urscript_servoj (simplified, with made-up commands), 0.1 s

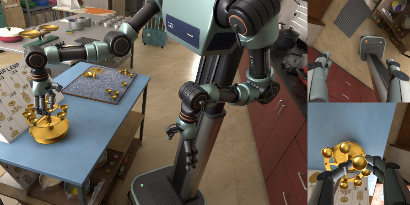R joints 42 -7 49 -5 -91 -53, 618 -166 977, -1 0 -100, 53 85 0, 27, tips 0 -22 145, 12 22 147, -12 22 146. L joints -41 -1 140 0 -100 89, 204 238 981, 0 0 -100, -1 -100 0, 126, tips 0 75 145, 12 -74 147, -12 -74 147. Torso joints 905. Base. Camera 571 646 1526, -41 -73 -55, -90 43 10
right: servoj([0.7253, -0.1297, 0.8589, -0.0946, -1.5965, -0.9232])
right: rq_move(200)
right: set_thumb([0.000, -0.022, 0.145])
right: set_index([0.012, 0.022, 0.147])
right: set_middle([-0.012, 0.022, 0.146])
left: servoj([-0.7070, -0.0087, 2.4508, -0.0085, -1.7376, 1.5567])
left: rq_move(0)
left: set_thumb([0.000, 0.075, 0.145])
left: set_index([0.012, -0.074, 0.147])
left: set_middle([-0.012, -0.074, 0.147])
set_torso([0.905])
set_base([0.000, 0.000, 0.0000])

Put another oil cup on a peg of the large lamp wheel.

right: servoj([0.7695, -0.1306, 0.7104, -0.0868, -1.4848, -0.9290])
right: rq_move(230)
right: set_thumb([0.000, -0.013, 0.142])
right: set_index([0.012, 0.014, 0.145])
right: set_middle([-0.012, 0.017, 0.145])
left: servoj([-0.7088, -0.0101, 2.4520, -0.0092, -1.7369, 1.5558])
set_base([0.000, 0.000, 0.0001])
